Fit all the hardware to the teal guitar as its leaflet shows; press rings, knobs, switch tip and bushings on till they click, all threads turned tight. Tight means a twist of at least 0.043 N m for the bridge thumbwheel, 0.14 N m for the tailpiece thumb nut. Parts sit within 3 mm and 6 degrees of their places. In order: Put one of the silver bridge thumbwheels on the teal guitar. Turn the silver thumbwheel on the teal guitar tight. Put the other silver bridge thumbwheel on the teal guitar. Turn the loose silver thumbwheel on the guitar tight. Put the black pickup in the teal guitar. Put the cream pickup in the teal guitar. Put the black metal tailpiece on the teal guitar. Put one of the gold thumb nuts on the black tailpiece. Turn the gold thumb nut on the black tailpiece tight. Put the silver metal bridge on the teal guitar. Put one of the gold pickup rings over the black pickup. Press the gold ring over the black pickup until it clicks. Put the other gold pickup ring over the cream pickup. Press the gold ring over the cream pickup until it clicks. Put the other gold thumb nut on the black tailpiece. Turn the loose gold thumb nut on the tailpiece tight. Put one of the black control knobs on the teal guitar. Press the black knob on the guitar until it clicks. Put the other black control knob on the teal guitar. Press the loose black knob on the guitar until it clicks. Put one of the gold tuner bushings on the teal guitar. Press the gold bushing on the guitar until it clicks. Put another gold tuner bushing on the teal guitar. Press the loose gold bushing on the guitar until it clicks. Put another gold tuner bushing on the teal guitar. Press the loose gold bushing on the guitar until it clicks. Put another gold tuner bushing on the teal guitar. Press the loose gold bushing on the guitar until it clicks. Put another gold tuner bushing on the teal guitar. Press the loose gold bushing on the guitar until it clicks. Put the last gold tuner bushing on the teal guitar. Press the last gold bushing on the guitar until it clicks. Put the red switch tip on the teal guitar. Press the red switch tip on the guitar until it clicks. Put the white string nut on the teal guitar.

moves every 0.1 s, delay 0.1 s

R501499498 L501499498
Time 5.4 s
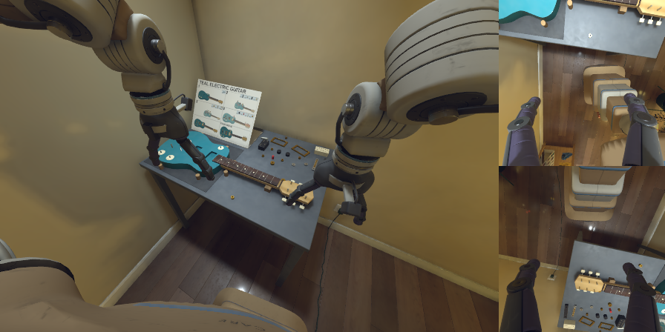C544 R541582299500600500405500531126t500426646i500574647e582495265 L460568318500600500595500469126t500575646i500426647e409488298 E519544

R501499498
hold
L500498499
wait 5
R502500498t500501500i500499500 L500500498t500499500i500501500
R508503495500499500500t500512500i500488500 L493504495500498500500t500488500i500512500
R516507492500497500500 L485509493500496500500
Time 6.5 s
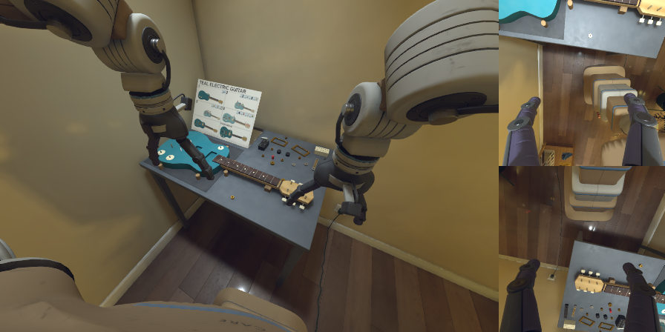C544 R541582299500600500405500531126t500426646i500573647e583495265 L459568318500600500595500469126t500574646i500427647e407488298 E519544

R524511489500495500500t500511499i500489499 L481520492501494500500t500489500i500511500
R529514486500494500500t500507499i500490499 L481531492501493500500t500493499i500510499
R536518484500493500500t500506500i500489500 L482542492500491501500t500494500i500511500
R539519483500493500500t500506500i500488500 L485546492500491501500t500495500i500511500e492523515
R540520482500492500500t500506500i500488499 L488549492500491500500t500494500i500512500
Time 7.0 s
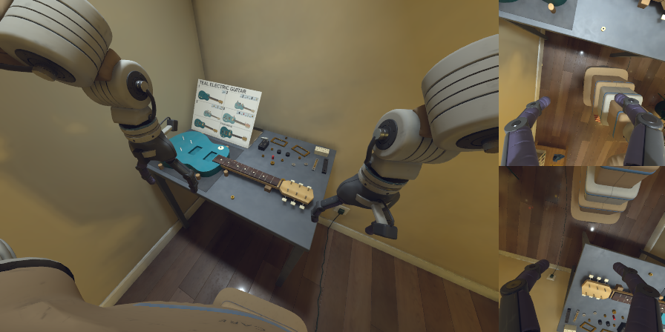C544 R556590293500600500402500521095t500442646i500554647e599500261 L449585315500600500598500482096t500558646i500446647e399499302 E519544

R540520481500492500500t500507500i500488495e532510485 L488550491501490500500t500493500i500512500e494535519
R540520482500492500500t500507500i500488490e530510483 L488549490501490500500t500492500i500512500
R540520482500492500500t500508500i500487485 L489549488501491500500t500492500i500512500e496540517
R540520482500492499500t500508497i500489488 L490549486500491500500t500492500i500512500e496542515
R539520482500493499500t500508494i500489493 L490548483500490500500t500492500i500511500e496545512
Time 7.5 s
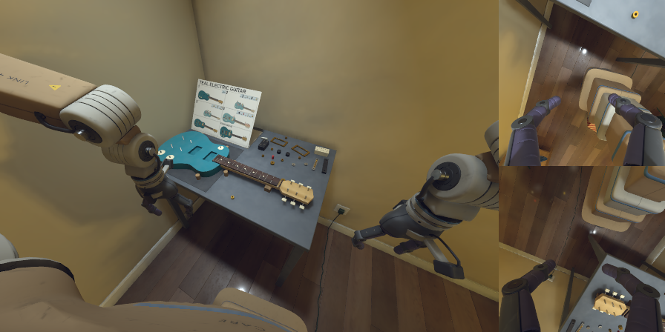C544 R578602284499600500400499506064t500453646i500534635e616506252 L443612310500600500600500500068t500547646i500462647e396519311 E519544

R536518484500493500500t500508491i500491498e528522480 L489546480501490500500t500492500i500505500e494545508
R533517485500493500500t500512488i500495500e527524480 L488546477501489500500t500490500i500505500e492548502
R526513488500495499500t500511490i500496500e518517484 L489544475501489499500t500488500e491546496
R520509491501497499500t500509493e513513488 L488544472501489499500t500496499i500508498e490546493
R510504495500498499500t500506497e507509494 L488542471501490500500t500484496i500527491e490543489
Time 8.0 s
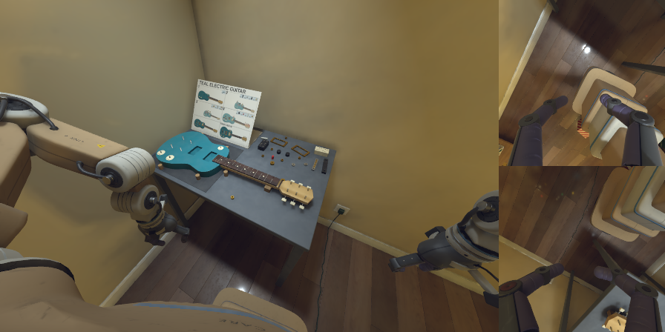C544 R595611277499600500400499494038t500469632i500524631e628516242 L437638299500600500598500519045t500533646i500472647e392544312 E519544

Rt500505499e502504499 L488542469500490500500t500494499i500508498e489541484
Rt500495503i500496499 L489541470500490499500t500482496i500518494e489534482
R499499499t500503500i500500499 L489541470500490499500t500504502i500484504
Ri500501500 L489543470500490500500t500506502i500485504
L491542472501491499500
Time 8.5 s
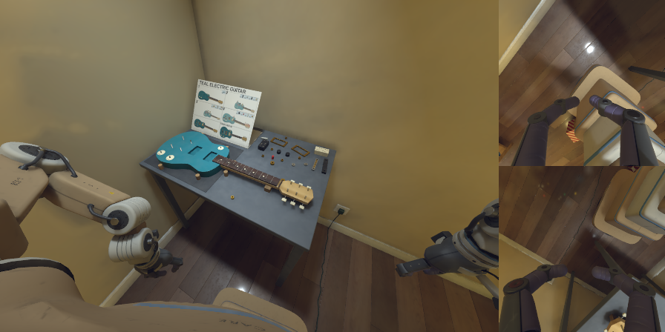C544 R597612276500600500400500493033t500473631i500522630e629517241 L431662283499600500593501538021t500521644i500484643e388563303 E519544

L491544473501491499500e492530475
L491546475500491499500
L492548477500491499500
L493548480501492499500
L494549482501492499500
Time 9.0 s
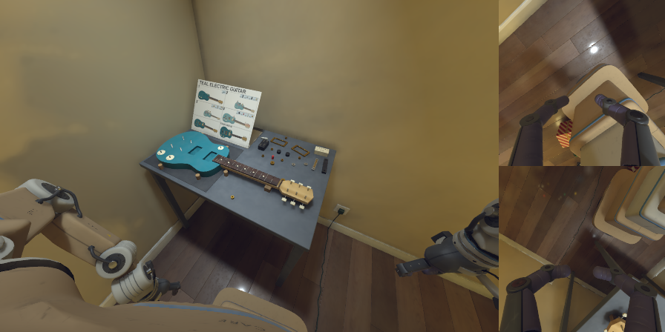C544 R597612276500600500400500493031t500476630i500523631e629517242 L426687270499600500585501553040t500528646i500472647e389580293 E519544

L496548485500493499500
L497549487500494499500
L498549489501495499500
L498547492501497500500
L499541496500498500500
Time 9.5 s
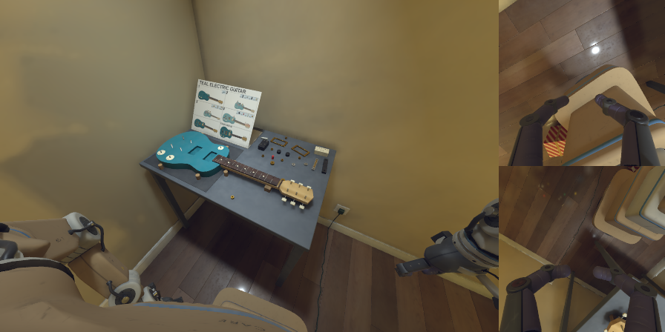C544 R597612276500600500400500493031t500476630i500523631e628517242 L424715263500600500578500562040t500528646i500472647e402597282 E519544

L500533498
L499523499
L499513500
hold
hold
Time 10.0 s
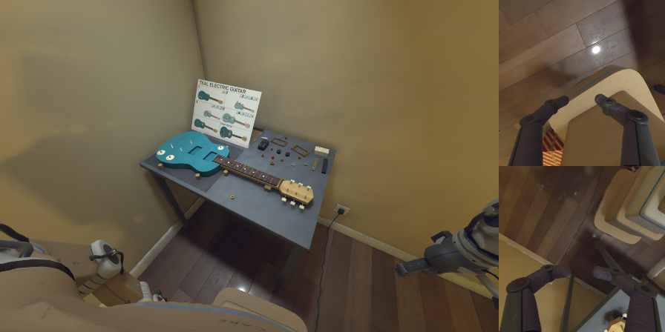C544 R597612277500600500400500493031t500476630i500523631e628517242 L424729262500600500578500563040t500528646i500472647e411604274 E519544

hold
hold
hold
R499497499 L499498499
hold
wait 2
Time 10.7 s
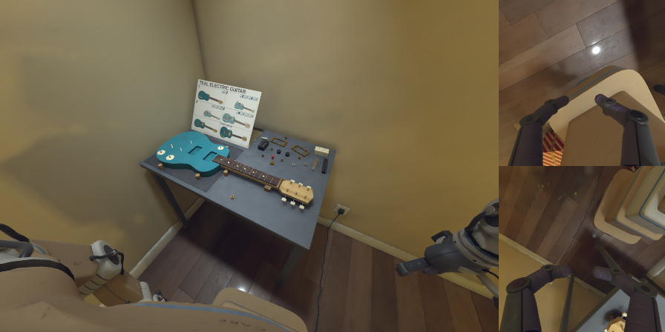C544 R597612277500600500400500493031t500476630i500523631e628517242 L424728262500600500578500563040t500528646i500472647e411604275 E519544

B501502502
B506506508
B512513516
R499499501500500500500 B518520524
B523527532
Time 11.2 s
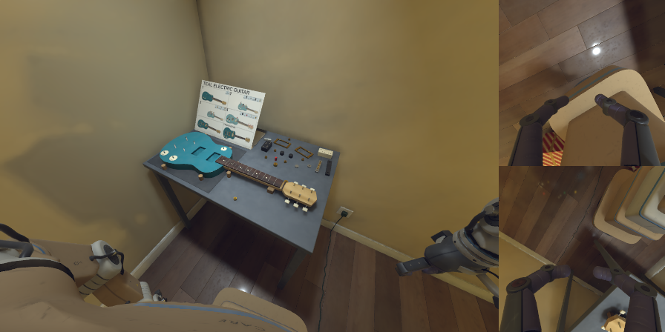C544 R596612277500600500400500493031t500476630i500523631e627517246 L423728263500600500578500563040t500528646i500472647e409604276 E518544

B528533540
B533539547
B537545553
B539549557
B541551560
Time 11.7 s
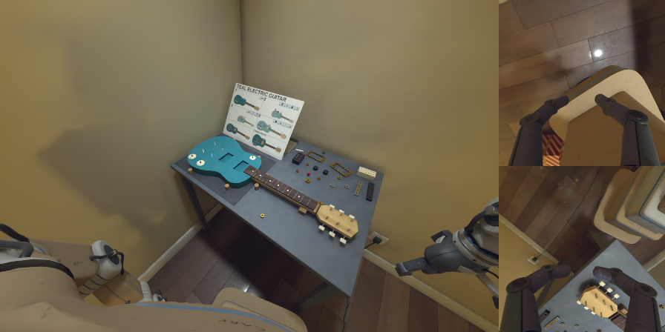C544 R596612277500600500400500493031t500476630i500523631e626517248 L423728262500600500578500563040t500528646i500472647e407604276 E518544

B543553564
B544554564
B544555564
B544555564
B542552562
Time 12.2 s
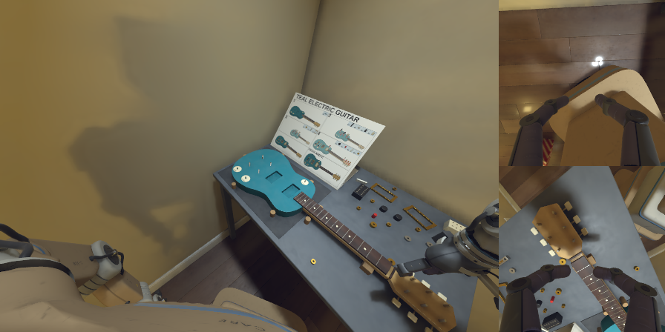C544 R597612276500600500400500493031t500476630i500523631e626517247 L423728262500600500578500563040t500528646i500472647e407604275 E519544

B540549558
B537544553
B533540547
B529534541
B523527533
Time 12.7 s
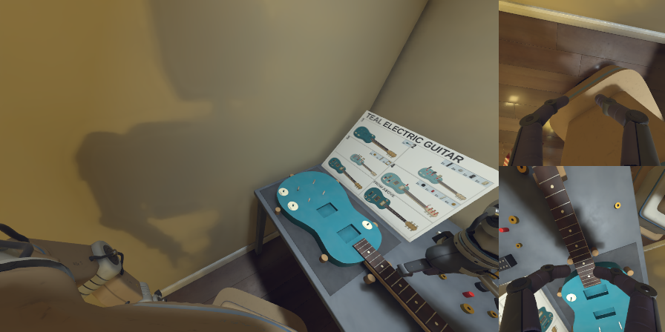C544 R597612276500600500400500493031t500476630i500523631e627517244 L424728261500600500578500563040t500528646i500472647e409604274 E519544

B518521526
B512514517
B506507508
hold
hold
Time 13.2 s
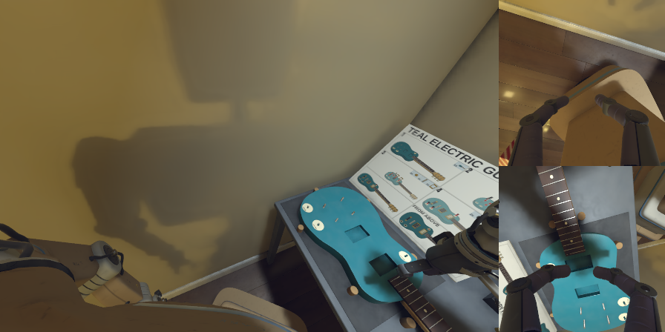C544 R597612276500600500400500493031t500476630i500523631e629517240 L424728261500600500578500563040t500528646i500472647e411604274 E519544

hold
hold
R507503494500501500500
R516507487500502500500
R526511480500503499500
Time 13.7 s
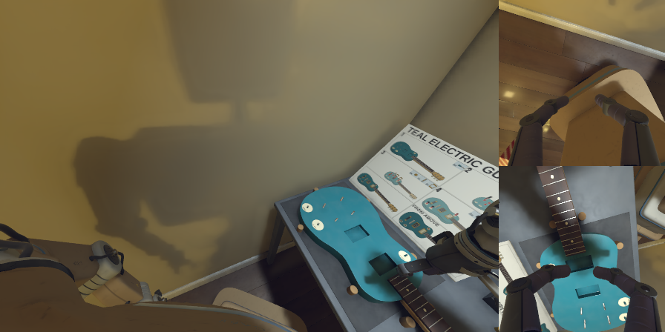C544 R599613275500600500400500494031t500476630i500523631e631519238 L424728262500600500578500563040t500528646i500472647e411604274 E519544

R532513476500504499500
R537514471500504499500
R539513469500505499500e516522453
R542512466500506499500
R542510465500506499500
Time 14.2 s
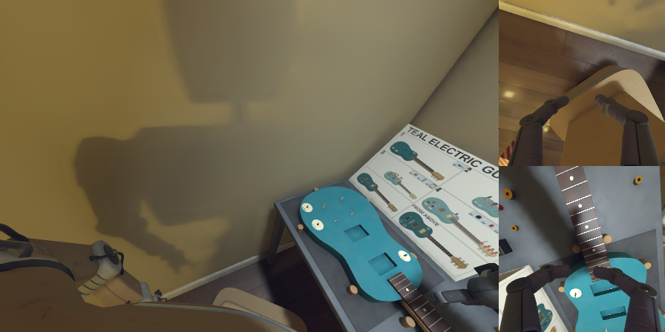C544 R618620261500600500400500502031t500476630i500523631e639529215 L424728262500600500578500563040t500528646i500472647e410604275 E519544

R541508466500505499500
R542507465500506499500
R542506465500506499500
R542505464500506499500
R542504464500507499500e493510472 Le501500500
